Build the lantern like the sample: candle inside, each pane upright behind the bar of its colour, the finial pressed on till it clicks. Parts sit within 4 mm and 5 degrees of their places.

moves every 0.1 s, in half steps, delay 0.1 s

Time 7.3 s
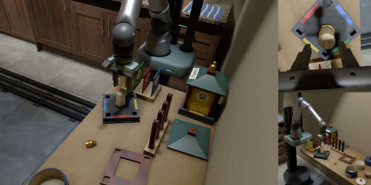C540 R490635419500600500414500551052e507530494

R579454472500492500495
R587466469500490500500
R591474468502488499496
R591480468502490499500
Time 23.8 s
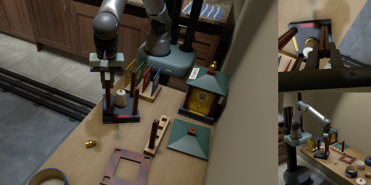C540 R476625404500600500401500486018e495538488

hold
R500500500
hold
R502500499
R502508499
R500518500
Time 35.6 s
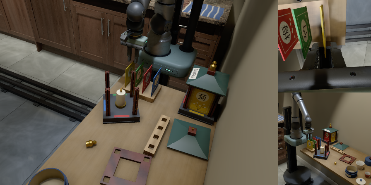C540 R498637468500600500408500540023e532518526

R501518502
R500502500
R500496500
R500492500
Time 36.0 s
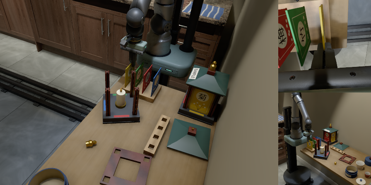C540 R498641468500600500408500540002e528518524

R500476500
R500454500
R500430500
R499410498
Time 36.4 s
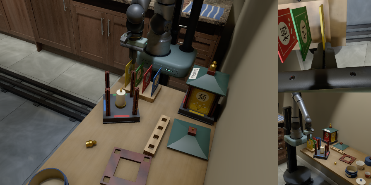C540 R498636468500600500408500540002e532518527

R501400496e557504535
R499400490499496498500e548506527
R498404471498484501500
R497412449494472502500
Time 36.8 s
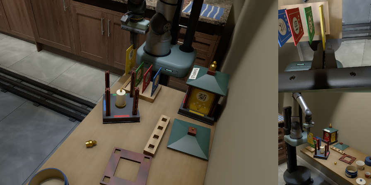C540 R498614467500600500408500539002e545519535

R499426429492466502500
R500438416492466500500
R503454405494466500500
R508470402494466500500
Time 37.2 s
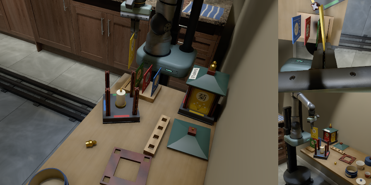C540 R498597452500600495401500516002e540518533

R510492407492468500500
R512510423492474500500
R507524454494482500500
R503528482496488499500
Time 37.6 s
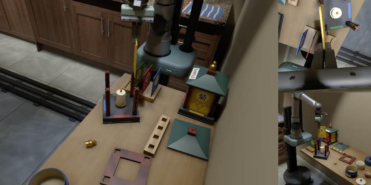C540 R500594432501600490400500492002e528519522

R501518496498494501500
hold
hold
hold
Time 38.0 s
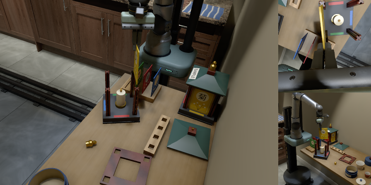C540 R500598430502599489401500486002e526519520

hold
R501502502
R499506504
R499508502502500499500
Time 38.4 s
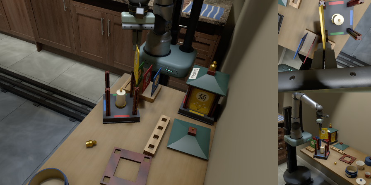C540 R500598430502599489401500486002e526519520

R500510500
R501510502
R500508506
R499510504
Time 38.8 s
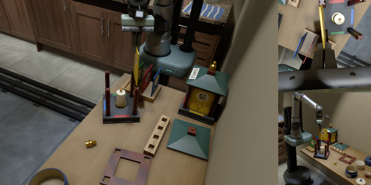C540 R500600431502599490401501486002e526519520

R500514500
R500512494504500501500
R502510491509500502500
hold
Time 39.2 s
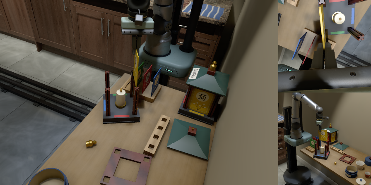C540 R500603430502600492401500486002e525519519

R499502498
hold
hold
R502516493507500502500
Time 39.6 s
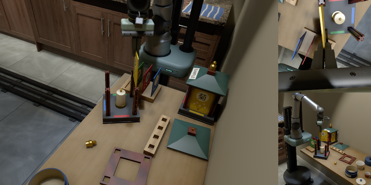C540 R500604430501600494401500486002e523520517

R503534489511500503500
R501552489511500501500
R501564496
R501574498
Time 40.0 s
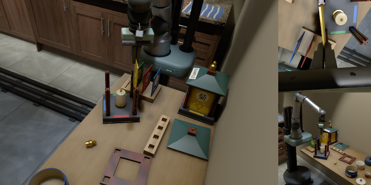C540 R501613428500600501401500486002e519521511

R500576500500500500500
R500570500
R500562500
R501548502
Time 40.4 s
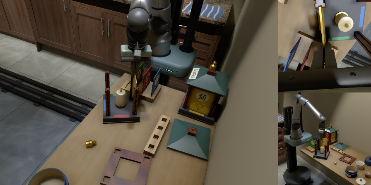C540 R500627428500600501401500486002e514524505

R500532500
R500516500e488504493
R500504500
hold
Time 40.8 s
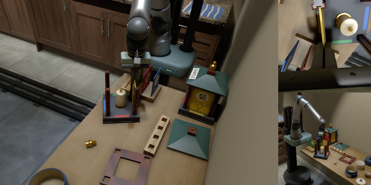C540 R501635428500600501401500486002e511526502

hold
R500504500500500500515
hold
hold
hold
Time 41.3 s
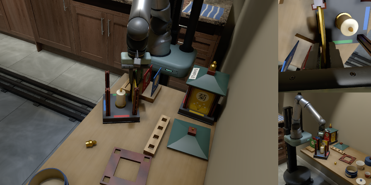C540 R501635428500600501401500486017e511526501

R500488500
R500470500
R500452500500506500500
R500440500500516500500
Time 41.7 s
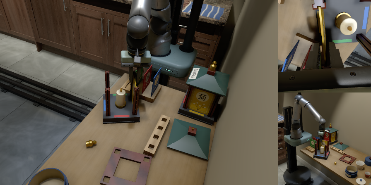C540 R501632428500600501401500486017e512525503

R507442510500522500500
R519458530500522500500
R532478549500524500500
R541498567500528500500
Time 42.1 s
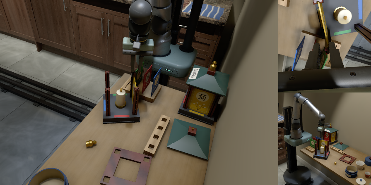C540 R503621431500600500400500501017e518522510

R547514578500532500503
R548526582500534500500
R542534577500532500504
R535538569500528500500
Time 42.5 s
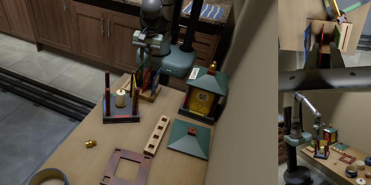C540 R512623447500600500403500525020e531518523

R526538551502520499500
R515532529502510499500
R505522511
hold
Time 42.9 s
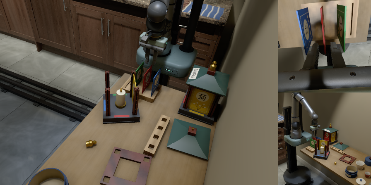C540 R518631459500600500408500539022e536518529

hold
R500500500
hold
R500506500
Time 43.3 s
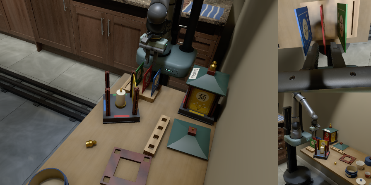C540 R518632459500600500408500539022e536518528

R502516499
R502528499
R500536500
R500536500
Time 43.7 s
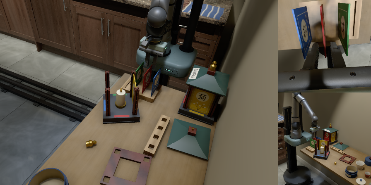C540 R519637459500600500408500539022e534518526

R502530499
R502516499499502498478
hold
R498496501
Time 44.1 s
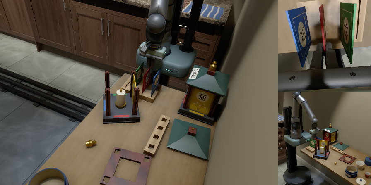C540 R519642459501600500408500540002e529518521

R500494500
R500484500
R500468500
R500448500498504501500
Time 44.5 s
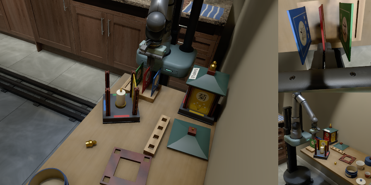C540 R519639459501600500408500540002e531518523

R500428500498510501500
R500414500498520501500
R499406498499528502500
R499404498499532502500e551508543
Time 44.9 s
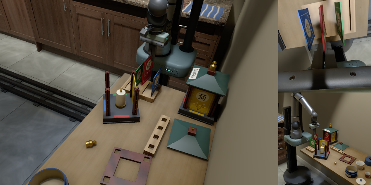C540 R519622459500600498414500550002e540518533

R500406500498532501500
R496414493498530501500
R489424478499528502500
R480440456499530502500
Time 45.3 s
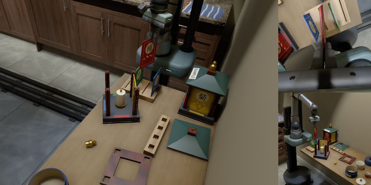C540 R518602458498600497428501569002e549520541

R470456434497532503500
R462468417497532503500
R463478411497532503500
R462486409497532505500
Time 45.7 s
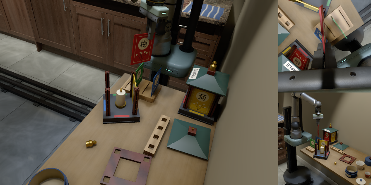C540 R511592442495600497447500585002e541518532

R462492409499534504500
R464500409499534502500
R465506410497532503500
R469512418497530505500
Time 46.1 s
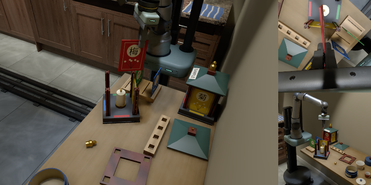C540 R503591422492600498471500596002e522520514

R474520427499524504500
R482526447499516502500
R492528475
R499522496
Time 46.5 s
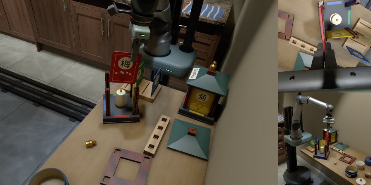C540 R498596408489599499486500599002e512526499

hold
hold
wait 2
R501502498
R501506498499500498500
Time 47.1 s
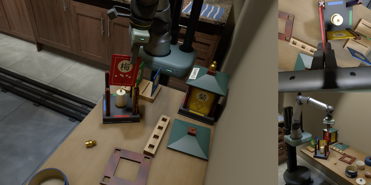C540 R498598408489599498486500599002e512527498

R501510498
R500512500
R504510499
R506508500
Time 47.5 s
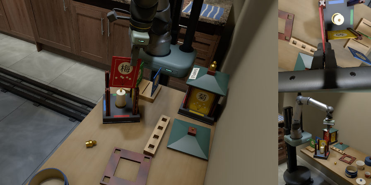C540 R498600407490599498486500599002e511527498

R504510501
R500512500
R494514500501500496500
R491512498502500491500e480508496
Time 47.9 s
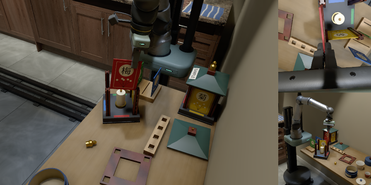C540 R499602407490599498486500599002e511527497

Re482506497
R498500501
hold
hold
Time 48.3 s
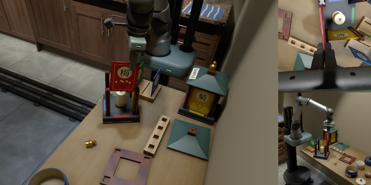C540 R498604407494600499486500599002e508528497

R493516498500500494500
R489534497500500487500
R487552500501500489500
R494564502
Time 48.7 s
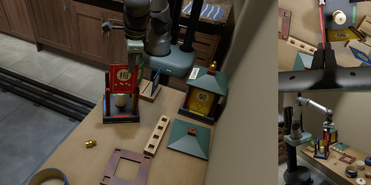C540 R496608407498600499486501599002e506530495

R500574500501500498500
R499576498
R498572501
R501562502
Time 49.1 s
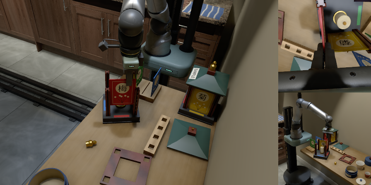C540 R496621407501600500486500599002e502533491

R500548500
R500532500
R500516500
hold
